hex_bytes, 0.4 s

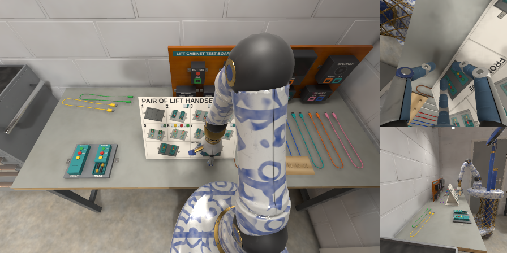R 84 725 354, -1 100 0, 0 0 100, 39, tips 0 -27 147, 24 14 147, -24 14 147. Base. Camera 795, 0 82 58, 100 0 0

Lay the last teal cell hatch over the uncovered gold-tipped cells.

3EE82D82F80080080080B8007697F587F845801782846801800800800
